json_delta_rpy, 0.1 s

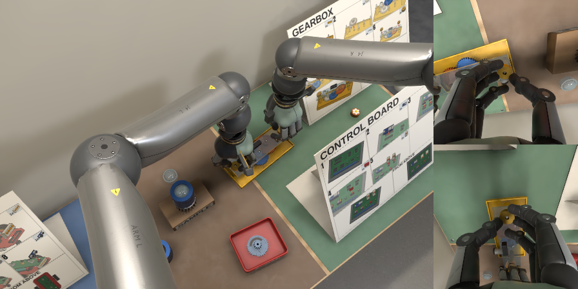R 613 -78 68, 0 0 -100, -91 -40 -1, 14, tips 0 -14 144, 23 12 146, 0 18 147, -23 3 143. L 552 68 70, 0 0 -100, -7 100 0, 14, tips 0 14 144, 23 -13 146, 0 -18 146, -23 0 142. Base. Camera 157 172 961, 45 -7 -89, -25 -97 -5

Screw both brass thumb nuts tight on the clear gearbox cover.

{"right": {"rotation": {"roll": -0.4, "pitch": 0.1, "yaw": -1.5}, "grip": 0.00}, "left": {"grip": 0.00}}
